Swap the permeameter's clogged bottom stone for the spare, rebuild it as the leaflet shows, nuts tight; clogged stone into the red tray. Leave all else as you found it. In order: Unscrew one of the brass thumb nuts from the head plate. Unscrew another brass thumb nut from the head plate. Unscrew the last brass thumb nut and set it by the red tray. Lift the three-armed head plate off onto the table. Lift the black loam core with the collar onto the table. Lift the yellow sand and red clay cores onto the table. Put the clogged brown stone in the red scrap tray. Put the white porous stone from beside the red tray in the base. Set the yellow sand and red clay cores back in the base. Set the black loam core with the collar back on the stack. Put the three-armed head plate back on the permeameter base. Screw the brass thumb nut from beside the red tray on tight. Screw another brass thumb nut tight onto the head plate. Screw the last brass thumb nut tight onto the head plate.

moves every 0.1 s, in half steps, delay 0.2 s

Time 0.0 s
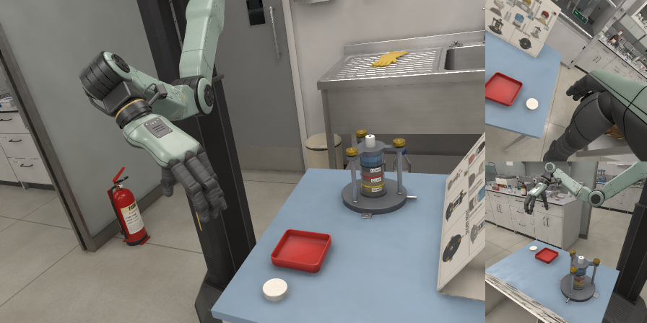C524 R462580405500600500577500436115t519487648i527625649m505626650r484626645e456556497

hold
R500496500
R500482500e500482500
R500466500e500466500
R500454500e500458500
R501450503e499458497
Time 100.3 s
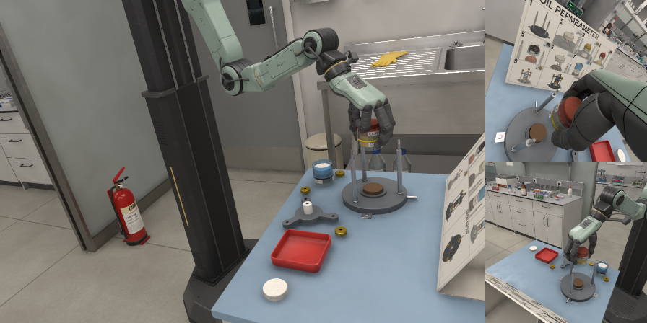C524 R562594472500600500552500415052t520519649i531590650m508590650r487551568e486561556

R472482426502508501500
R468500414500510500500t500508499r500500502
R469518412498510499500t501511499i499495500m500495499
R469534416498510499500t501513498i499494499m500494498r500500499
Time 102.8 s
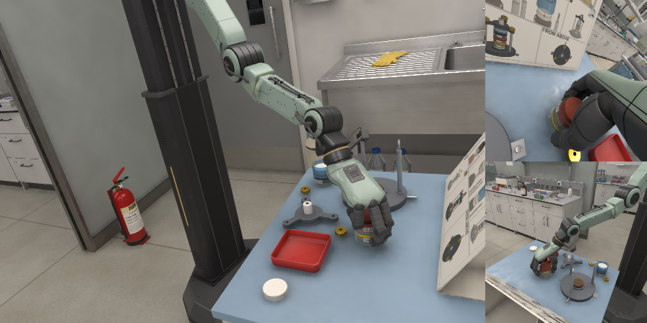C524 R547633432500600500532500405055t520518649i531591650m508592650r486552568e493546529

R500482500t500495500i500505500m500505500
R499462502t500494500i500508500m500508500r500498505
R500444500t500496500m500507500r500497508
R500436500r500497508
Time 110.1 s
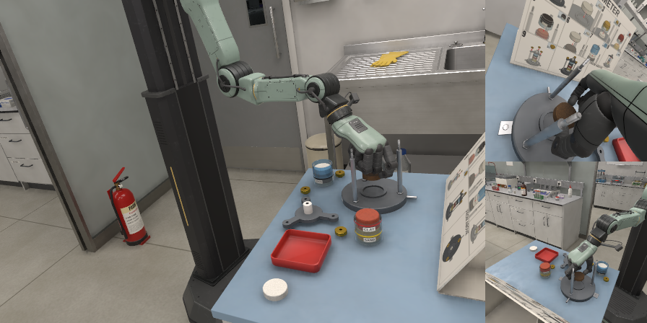C524 R562617473502600498553497415026t522525629i522588630m508553577r487551569e482563560

R480402478500506500500
R461416462500506500500
R445434448502508501500
R434460435502508501500
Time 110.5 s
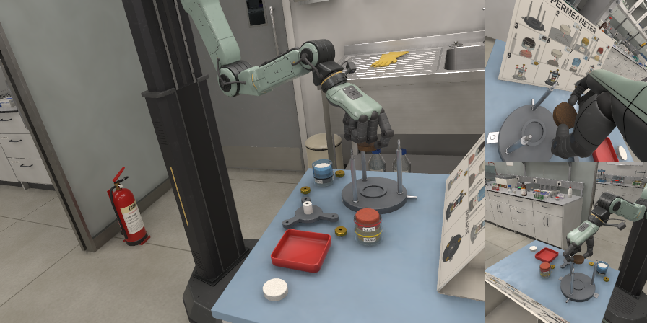C524 R556595467502600497549497413027t522525629i522588630m508554576r487551568e483562557

R426482428502508501500
R424504427502508501500
R426516430499508502500
R427528433497508501500
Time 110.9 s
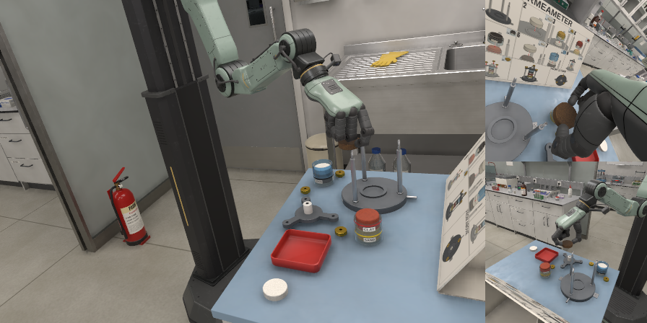C524 R542592454502600499544498410027t522525629i522588630m508554576r487551568e481560550

R429536433498508499500
R431544434500508500500
R434550437499508502500
R439558441497508501500
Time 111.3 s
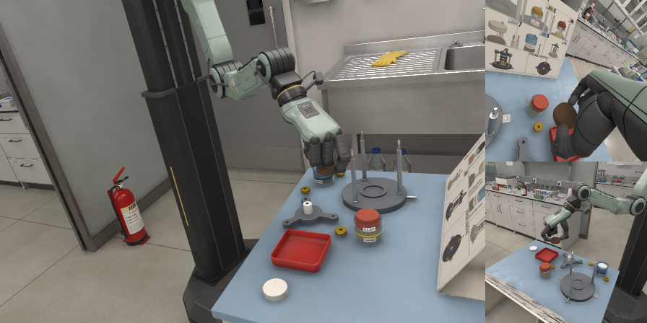C524 R524601437501600499538499408027t522525629i522588630m508554576r487551568e477559543

R443560447497508501500
R452562457498508499500
R462558465498506499500
R474554478497506501500
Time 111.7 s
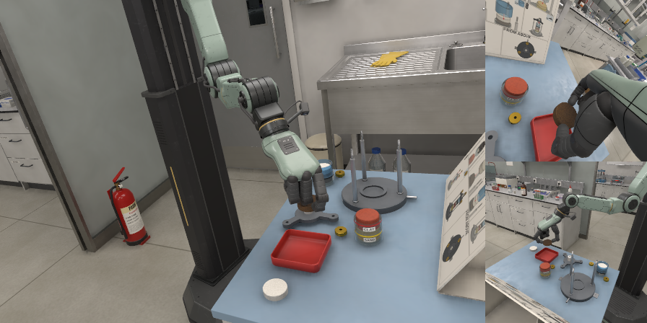C524 R513613427501600499533499406027t522525629i522588630m508554576r487551568e474556537

R488544487
R497526497
hold
hold
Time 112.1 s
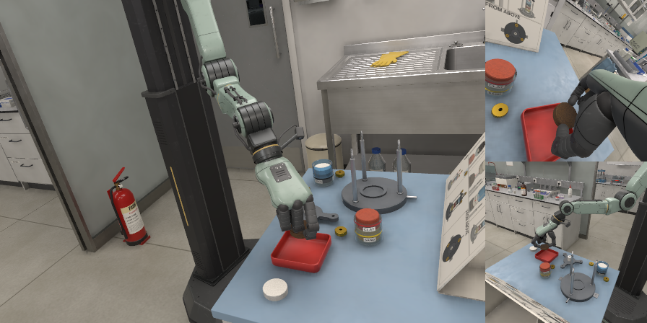C524 R509622423501600498531498405027t522525629i522588630m508554576r487551568e473554534

hold
R497526501
R495554502
R495560502
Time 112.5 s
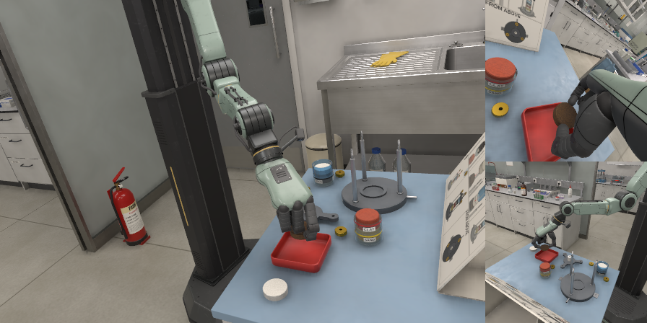C524 R509626424501600498531498405027t522525629i522588630m508554576r487551568e473554534

R498550499
R500538500
R501528503t500506499i501494499
R501514503t500502500i500498500
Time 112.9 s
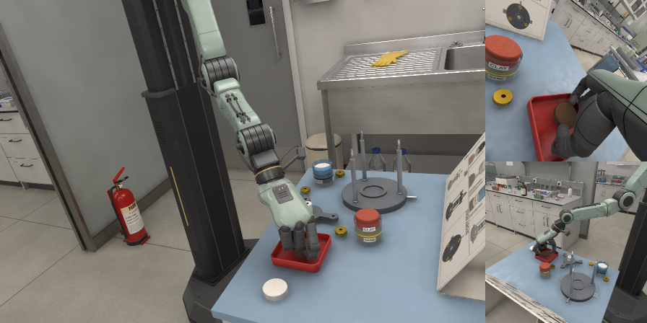C524 R509636424501600498531498405027t522525629i522588630m508554576r487551568e474553531

Rt500499500i500501500
hold
R500502500t500499500
Rt500499500i500501500
Rt500498500i500502501
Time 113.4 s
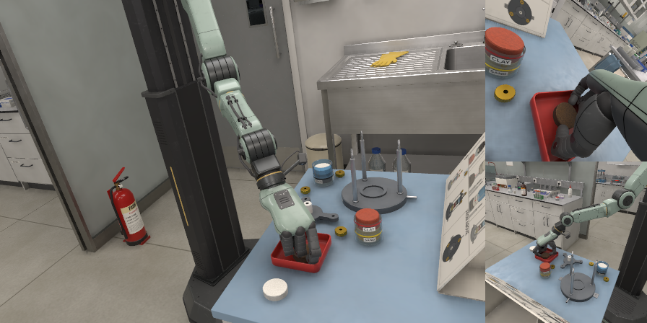C524 R509638424501600498531498405031t522522629i522590631m508554576r487551568e474552531

hold
Ri499502501
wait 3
R500480500
R499460497
R492444486500498500500i500499500m500499504r500499503
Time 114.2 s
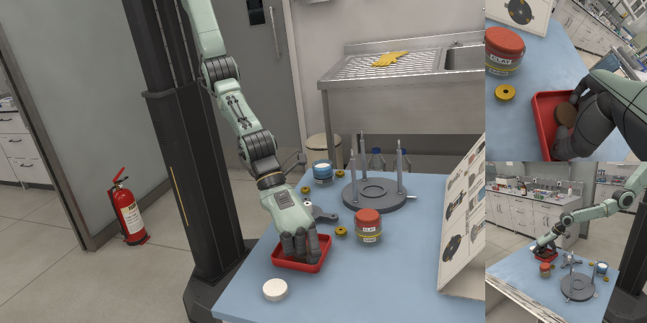C524 R509636424501600498531498405032t522522629i521591632m508554576r487551568e474553531

R482436474500496500500t499500501m500499508r500499506
R471432457500494500500m500498509r500497508
R462436446500492500500m500500507r500498508
R458440440502492501500m500500506
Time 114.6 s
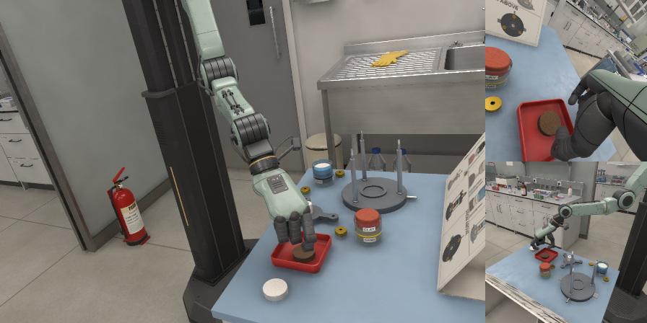C524 R505623418501600497534497406031t521522630i522591632m508552583r487549573e472552530

R458444442502494501500r500500503
R462450446500494500500
R468458454500494500500r500500501
R473466462500496500500m500500501
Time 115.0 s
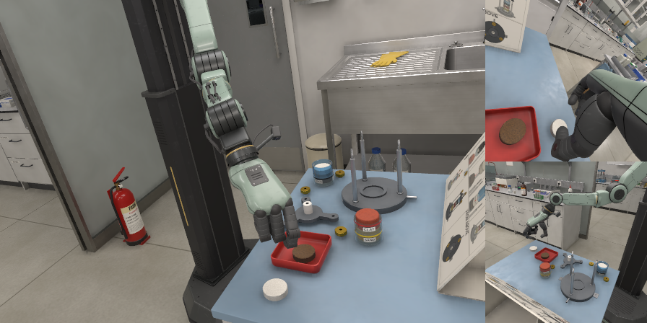C524 R496611406501600498539498408031t521522630i522591632m508552589r487548579e469543518

R481474472
R488486485500498500500
hold
R500500500
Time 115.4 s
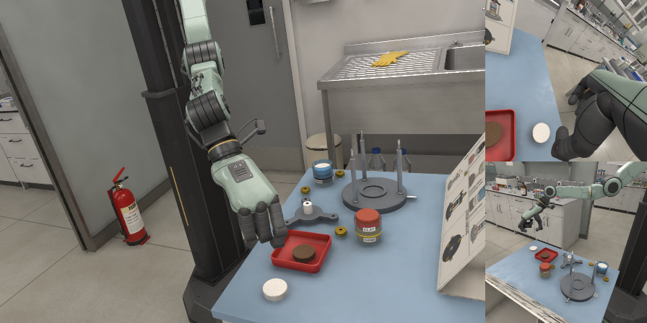C524 R492605399501600498541498409031t521522630i522591632m508552590r487548579e467537511

hold
hold
R500508500e499510502
R500524500e499526502
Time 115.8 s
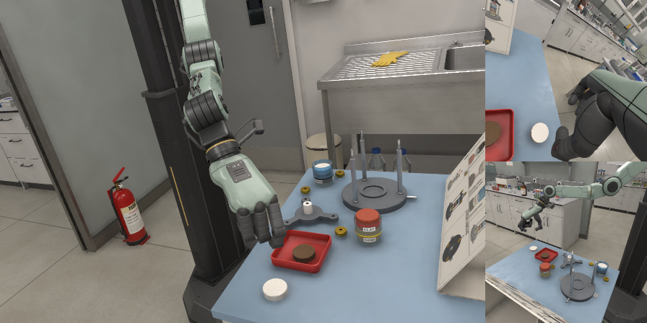C524 R492605399501600498541498409031t521522630i522591632m508552590r487548579e466537511

R502540501e499540502
R502548501e500544500
R500552500e500542500
R500548500e500542500
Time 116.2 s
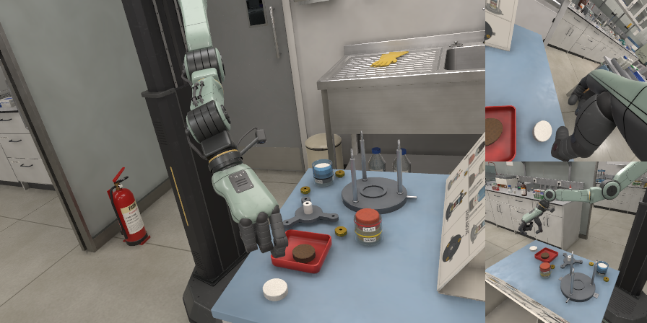C524 R492615400501600498541498409031t521522630i522591632m508552590r487548579e467545511

R500544500e500542500
R500540500e499542502
R500538500e499542502
R500530500e499544502
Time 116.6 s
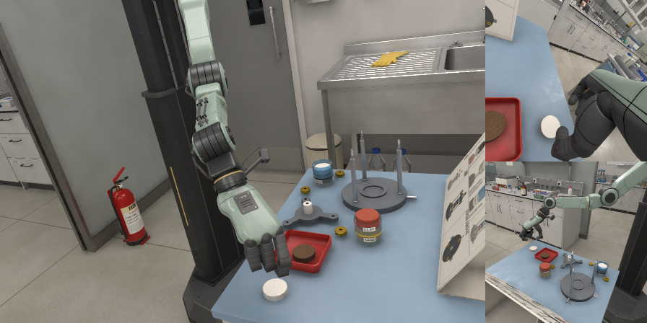C524 R492623399501600498541498409031t521522630i522591632m508552590r487548579e467554511

R500516500e499532502
Re499512502
hold
hold
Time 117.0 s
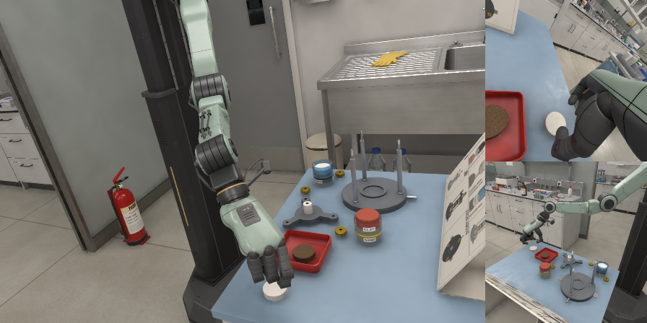C524 R492628399501600498541498409031t521522630i522591632m508552590r487548579e466560511

hold
R499516502
R497532503498500499500
R496542505
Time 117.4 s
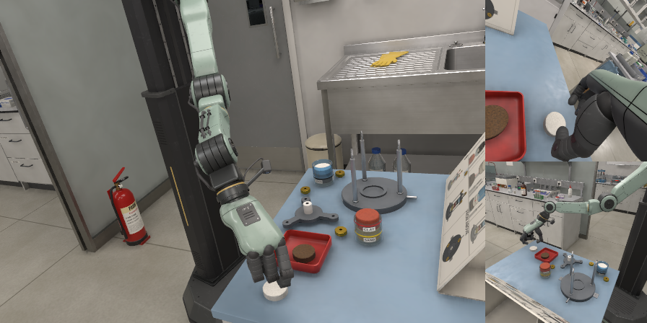C524 R492629400501600498541498409031t521522630i522591632m508552590r487548579e467560511

R497542503
R500534500
R500524500
R501514503
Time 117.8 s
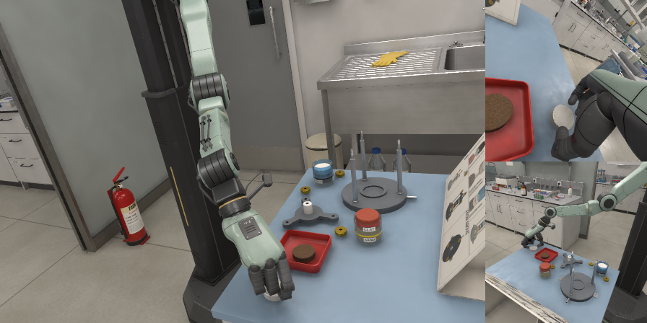C524 R491637400501600497541497409031t521522630i522591632m508552590r487548579e466559510

R500504500
hold
R500498500t501502499i500498499
Rt501505499i501495499
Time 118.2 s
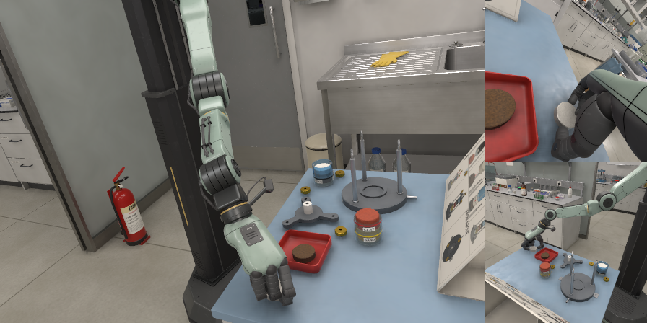C524 R491639400501600497541497409031t521522630i522591632m508552590r487548579e466558509

hold
Rt500500501i500500499
Rt500502500i500498499m500500498r500501499
Rt500505499i500495498m500499496r500500496
Rt501507499i501493499
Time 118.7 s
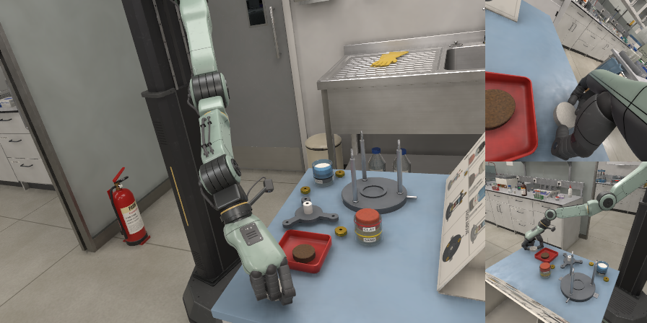C524 R491639400501600497541497409028t522523630i522589631m508552590r487548579e466558509

Rt501508497i501491497m500500496r500500496
Rt501509497i501492498m500500496r500500497
Rm500500496r500500497
Rm500500496r500501497
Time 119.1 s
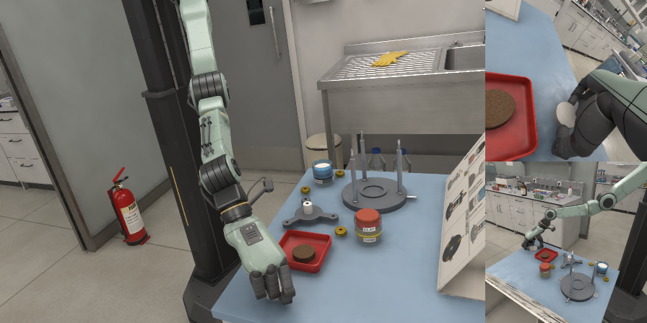C524 R491639400501600497541497409026t522525629i522588630m508552585r487548575e466558509

Rm500500496r500501497
R500490500e501488498
R500476500m500500497r500501497e501472498
R500460500e500462500
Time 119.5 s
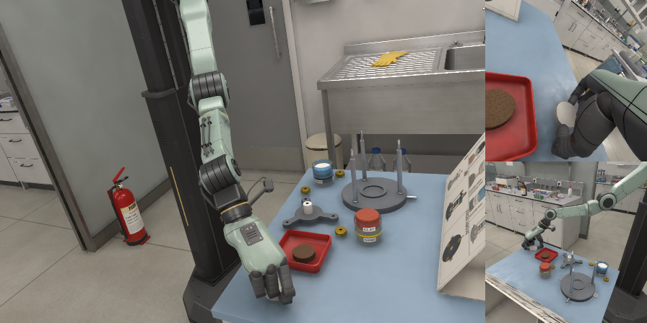C524 R491638400501600497541497409026t522525629i522588630m508552579r487549571e466558509

R499450502m500501498r500501498e500462504
R499446502r500501498e500462504
R500452500e499460502
R500460500m500502499r500501499e501458498
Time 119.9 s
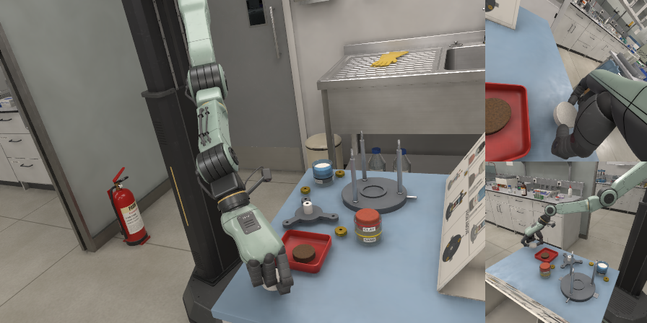C524 R491629400501600497541497409026t522525629i522588630m508552577r487550568e466549510

R500460500e500458500
R500460500e500458500
R500466500e501456496
R501480503e500462494
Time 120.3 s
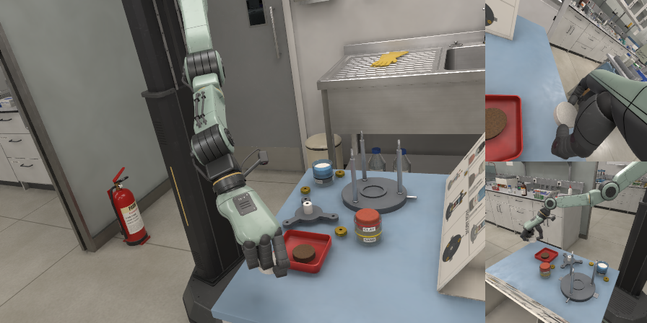C524 R491620400501600497541497409027t522525629i522588630m508554576r487551567e466540510

Re501482496
R500500500
hold
hold
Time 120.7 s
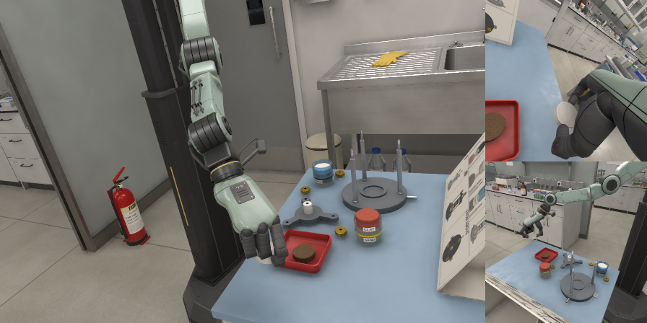C524 R491617400501600497541497409027t522525629i522588630m508554576r487551567e466535509

R500496500
R501484503
R506470507
R521462523
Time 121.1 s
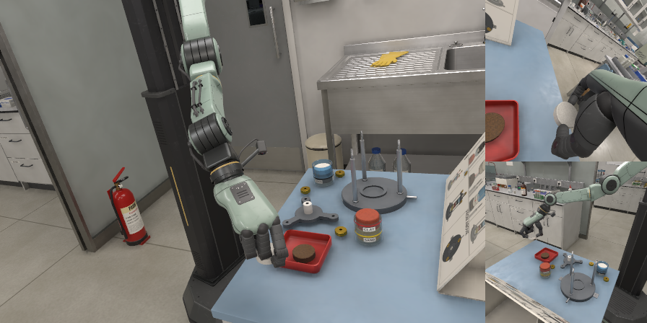C524 R491616400501600497541497409027t522525629i522588630m508554576r487551567e466536510

R537464537500498500500
R548466550502496501500
R560466563502496501500
R568470570502496501500
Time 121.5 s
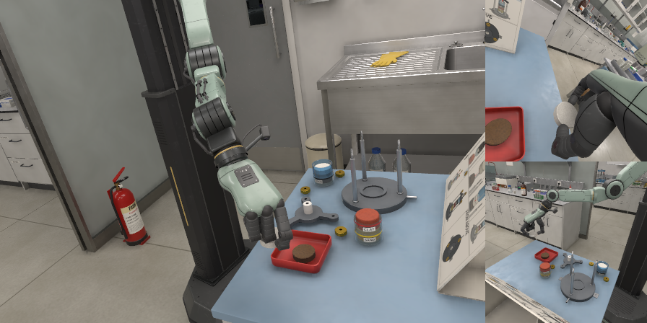C524 R497608406501600497542497409027t522525629i522588630m508554576r487551567e469545519

R573474574500496500500
R574476576501496498500
R575480579503496499500
R576480577502494501500
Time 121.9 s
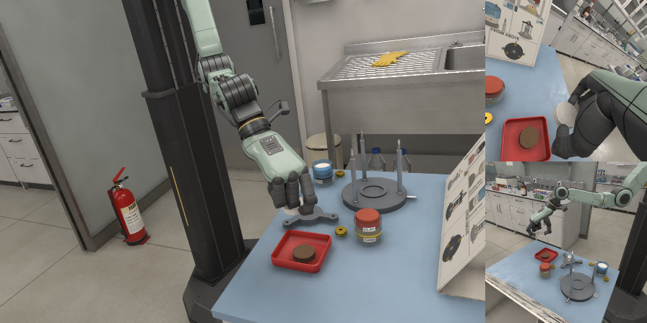C524 R512602421501600496544496410027t522525629i522588630m508554576r487551567e473554533

R576482577
R576484577503496499500
R576486577503496499500
R576488577502494501500
